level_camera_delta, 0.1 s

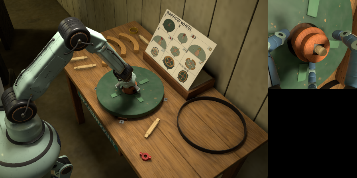R -22 1117 1100, 11 86 50, 94 -26 24, 100, tips 0 -60 146, 47 27 146, -52 29 147. Base. Camera 1207, 0 73 69, 100 0 0

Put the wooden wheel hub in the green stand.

R501470506502491495496t500505500i500500500m503498500 B500500500
